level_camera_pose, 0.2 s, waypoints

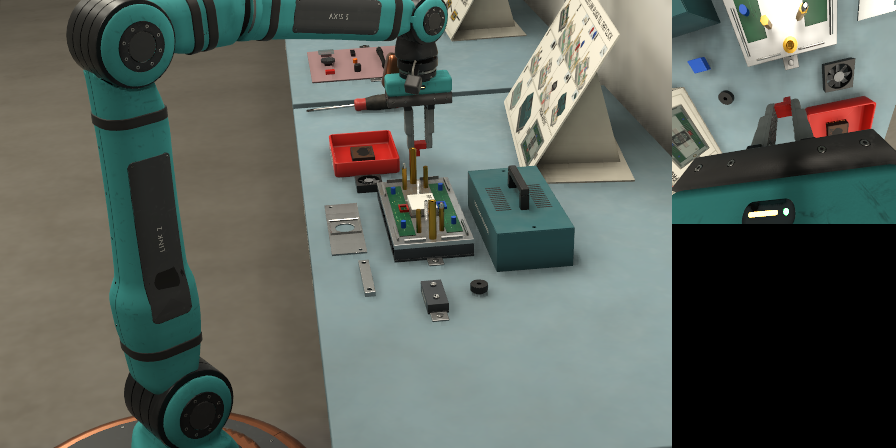R 109 704 1783, 0 100 0, -100 0 -7, 21. Base. Camera 782, -2 43 90, 100 5 0
R527676696500600500400500493021 B500500500

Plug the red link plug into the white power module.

R527666694500600500400500493000
